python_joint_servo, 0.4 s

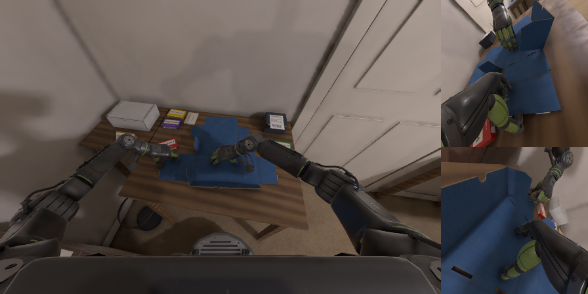R joints 46 25 -67 79 74 -51 -55, 487 -21 774, 19 2 -98, 0 100 2, 95, tips 13 -10 123, 18 101 126, 3 100 125, -12 102 122, -28 99 105. L joints 36 44 -45 68 98 -62 -76, 494 263 766, 3 -9 -100, -28 96 -9, 37, tips 14 -10 112, 15 -81 112, 6 -44 74, -10 -40 66, -21 -39 60. Torso joints 449. Base. Head 0 52. Camera 95 2 1411, 61 0 -79, 0 -100 0
right.servo_j([0.805, 0.430, -1.161, 1.379, 1.295, -0.889, -0.961])
right.gripper.move(0.095)
right.move_thumb(0.013, -0.010, 0.123)
right.move_index(0.018, 0.101, 0.126)
right.move_middle(0.003, 0.100, 0.125)
right.move_ring(-0.012, 0.102, 0.122)
right.move_little(-0.028, 0.099, 0.105)
left.servo_j([0.622, 0.763, -0.779, 1.184, 1.703, -1.079, -1.335])
left.gripper.move(0.037)
left.move_thumb(0.014, -0.010, 0.112)
left.move_index(0.015, -0.081, 0.112)
left.move_middle(0.006, -0.044, 0.074)
left.move_ring(-0.010, -0.040, 0.066)
left.move_little(-0.021, -0.039, 0.060)
torso.move(0.449)
base.move(0.000, 0.000, 0.000)
head.move(-0.001, 0.909)

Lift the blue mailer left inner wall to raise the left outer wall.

right.servo_j([0.794, 0.421, -1.172, 1.348, 1.300, -0.889, -0.985])
right.gripper.move(0.092)
right.move_thumb(0.015, -0.007, 0.124)
right.move_index(0.021, 0.100, 0.126)
right.move_middle(0.004, 0.100, 0.125)
right.move_little(-0.028, 0.101, 0.104)
left.servo_j([0.745, 0.744, -0.934, 1.290, 1.424, -1.134, -1.016])
left.gripper.move(0.023)
left.move_thumb(0.017, -0.014, 0.111)
left.move_ring(-0.010, -0.040, 0.067)
left.move_little(-0.021, -0.039, 0.059)
